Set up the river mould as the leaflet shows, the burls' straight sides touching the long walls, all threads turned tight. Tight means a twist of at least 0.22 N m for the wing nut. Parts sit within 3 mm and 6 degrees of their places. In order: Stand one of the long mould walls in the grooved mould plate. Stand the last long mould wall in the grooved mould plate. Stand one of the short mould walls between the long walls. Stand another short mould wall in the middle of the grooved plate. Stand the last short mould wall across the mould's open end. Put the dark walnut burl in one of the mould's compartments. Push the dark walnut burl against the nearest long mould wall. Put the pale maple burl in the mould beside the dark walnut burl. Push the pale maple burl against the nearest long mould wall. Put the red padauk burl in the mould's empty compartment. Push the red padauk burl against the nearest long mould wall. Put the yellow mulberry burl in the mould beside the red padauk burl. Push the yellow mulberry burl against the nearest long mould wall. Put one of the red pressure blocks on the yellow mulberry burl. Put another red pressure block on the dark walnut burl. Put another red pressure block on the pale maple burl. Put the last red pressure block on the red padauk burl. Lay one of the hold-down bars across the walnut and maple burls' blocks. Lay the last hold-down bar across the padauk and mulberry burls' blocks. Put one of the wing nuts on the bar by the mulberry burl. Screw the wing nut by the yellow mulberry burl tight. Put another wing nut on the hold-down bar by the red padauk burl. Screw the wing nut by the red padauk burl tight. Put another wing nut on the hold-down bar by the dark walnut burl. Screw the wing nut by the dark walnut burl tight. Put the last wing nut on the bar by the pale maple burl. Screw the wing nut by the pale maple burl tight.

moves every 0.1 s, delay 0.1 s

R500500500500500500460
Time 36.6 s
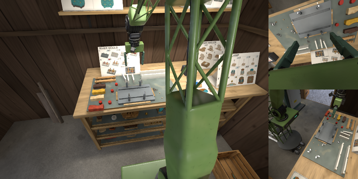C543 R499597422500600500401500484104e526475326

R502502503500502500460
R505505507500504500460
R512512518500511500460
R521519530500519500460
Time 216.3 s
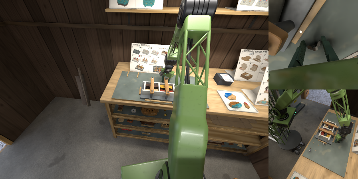C543 R575671461500600500429500570044e563517389

hold
R500498500
R500490500
R500481500
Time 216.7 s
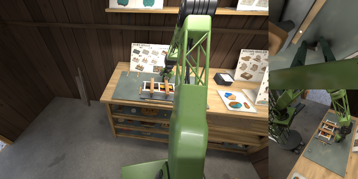C543 R575670461500600500429500570040e563517389

R500477500
R500479500
R500486500
hold
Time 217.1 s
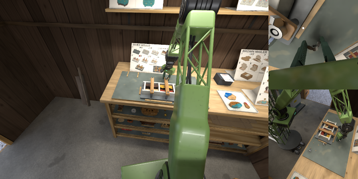C543 R575661461500600500429500570040e562512385

hold
hold
B500500499
B500500491
B500500476
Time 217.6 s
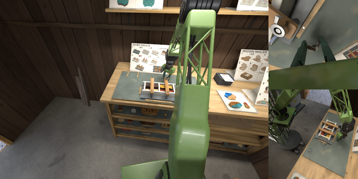C543 R575661461500600500429500570040e562512384

B500500459
B500500446
B500500437
B500500432
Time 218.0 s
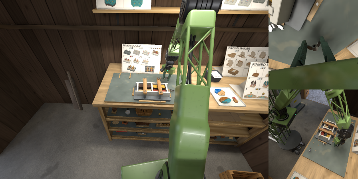C543 R575661461500600500429500570040e562512384

B500500433
B500500438
B500500448
B500500462
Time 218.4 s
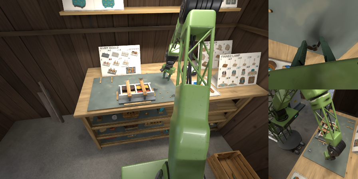C543 R575661461500600500429500570040e562512384

B500500478
hold
hold
hold
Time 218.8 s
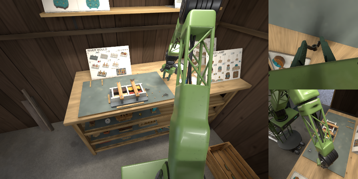C543 R575661461500600500429500570040e562512384

hold
hold
B500500496
B500500485
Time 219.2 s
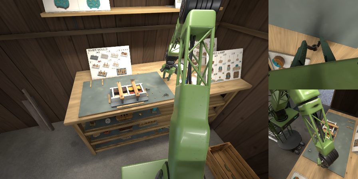C543 R575661461500600500429500570040e562512384

B500500474
B500500472
B500500484
hold
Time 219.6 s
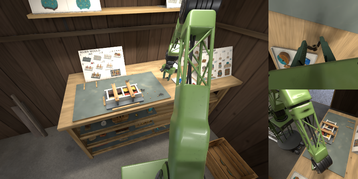C543 R575661461500600500429500570040e561512384

hold
hold
hold
R499496500
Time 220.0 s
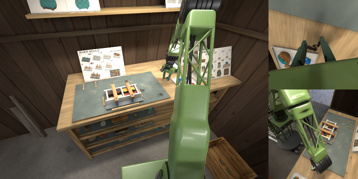C543 R575661461500600500429500570040e562512384

R497489498499500501500
R489476489494502505500
R478464478489503509500
R464460467483505515500
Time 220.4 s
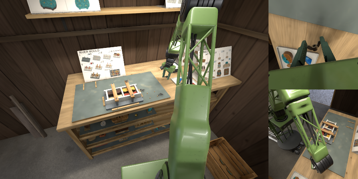C543 R571654457495600494430501571040e562509381

R453463458479507520500
R448474456477508523500
R447484455478508525500
R447492456480509527500
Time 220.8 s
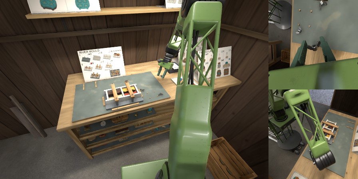C542 R552640440466589469437503577040e560505376

R447492457481511527500
R447492459483512527500
R448492461485513527500
R449491461488515527500
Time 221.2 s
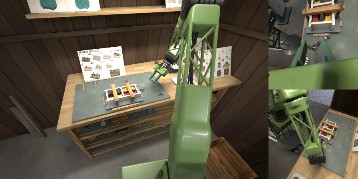C543 R529637422431560458449502586040e561507379

R450491463489517526500
R451492465491519525500
R452493467493520524500
R454493468496521521500
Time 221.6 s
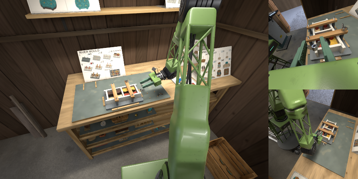C543 R507634407407524473472500596040e561510382

R459494471497521518500
R471495479498516513500
R483499488499510508500
R492506494
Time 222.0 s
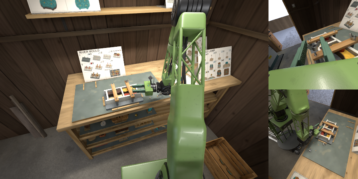C543 R492631396400502498498500600040e555514387

R497513497500501501500
R500511500
hold
hold
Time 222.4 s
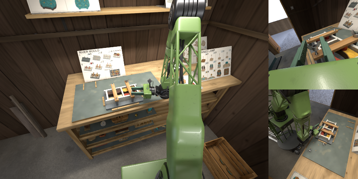C543 R491635395400500500500500600040e554519392

hold
R500503500
R500506500
R500507500499500500500
R500506500
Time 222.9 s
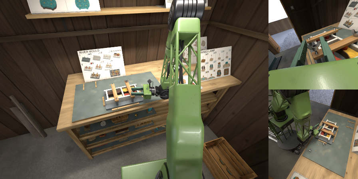C543 R491636395400500500500500600040e554521393

R500506500
R500506500
hold
R500502500
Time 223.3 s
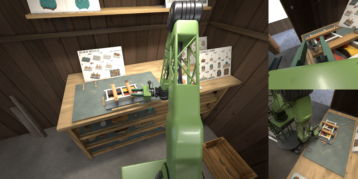C543 R491639395400500500500500600040e554523396

R500501499
hold
hold
R500501499500500500512
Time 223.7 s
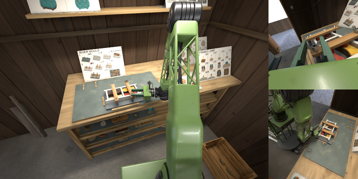C543 R491639396400500501501500600040e554524396

hold
hold
hold
R503500500
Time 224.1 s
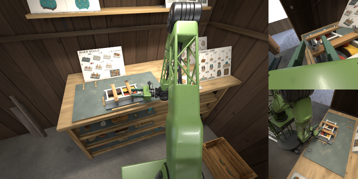C543 R491639395400500501501500600052e554524396

R509500500
R510494500500499499500
R505484500500498499500
R500478497503492496494
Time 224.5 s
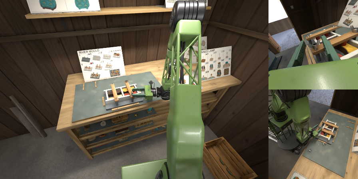C543 R494638395400500500500500600052e557523395

R499481494506482491500
R499489492509474485500
R500500491512468481500
R502507492516466480500
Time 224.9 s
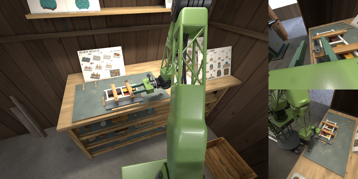C543 R494631393406518472470493595046e553510383

R503509494519466480500
R505509495522466480500
R505509497524467481500
R506508500526468482500
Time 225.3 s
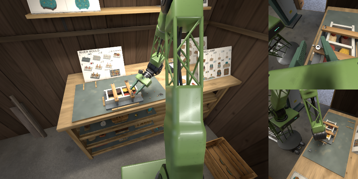C543 R496635390439555443425485565046e539500372

R506507502528469484500
R505507505531469486500
R504507507532469488500
R502505508533470490500
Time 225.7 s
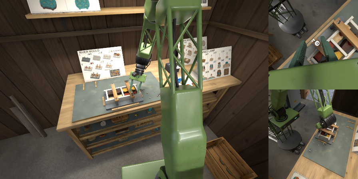C543 R498638392479587455403486518046e526490357

R501503509533470493500
R500501508528474495500
R499501506521482497500
R499506503513489499500
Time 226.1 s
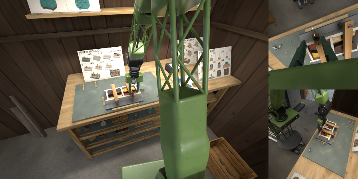C542 R499639396499600492403497474046e520482339

R500513500
R501515500
R500509500
hold
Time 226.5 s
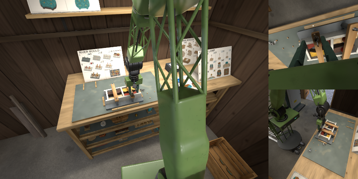C543 R498644396500600500405500468046e518482339

hold
hold
R500500503
R499501506
R500501513
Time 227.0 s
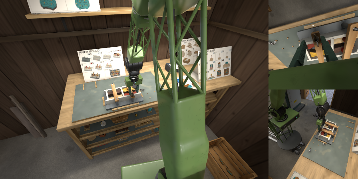C543 R498644397500600500405500468046e518482339

R503500518
R512500516
R518501509
R521501497
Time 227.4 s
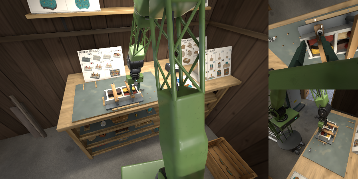C543 R501644403500600499405499468046e519483343

R520501485
R512500475
R502500473
R490500479
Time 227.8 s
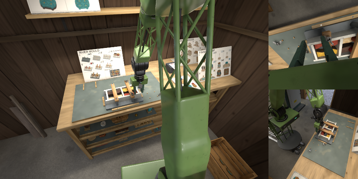C543 R507644396500600500405499468045e523482340

R481500489
R478500503
R480500516
R489501525
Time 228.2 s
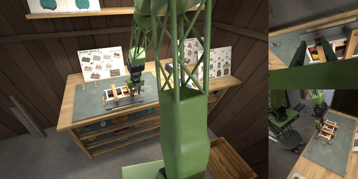C542 R500644394500600500405500468045e519481338

R498501527
R510500521
R518500510
R522500497
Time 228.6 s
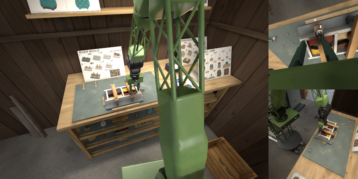C543 R501644403500600499405500468046e519484343

R521500485
R511500475
R502500473
R490500479
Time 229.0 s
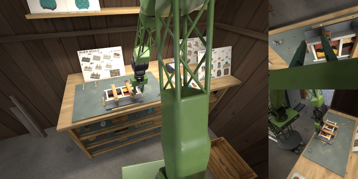C543 R507645396500600500405500468045e523482341

R482500489
R478501503
R480500515
R488501525
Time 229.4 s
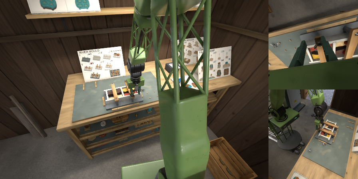C542 R500644394500600500405500468045e519481338

R498500528
R510500522
R519500510
R522501496501500500500
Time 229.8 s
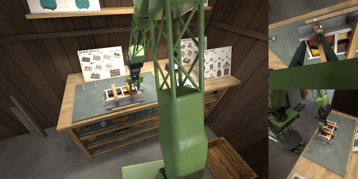C543 R501645403500600499405500468046e519484344

R520501484
R511500475
R502500473
R490500479
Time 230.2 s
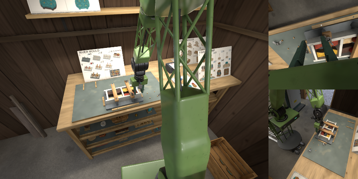C543 R507645396500600500405500468045e522482341

R481500490
R478500504
R480500515
R488501524
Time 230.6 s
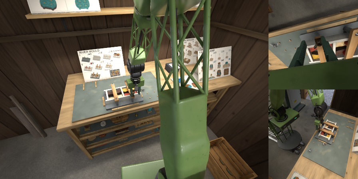C542 R500645394500600500405500468045e519481338

R498500528
R510500522
R519500510
R522500496
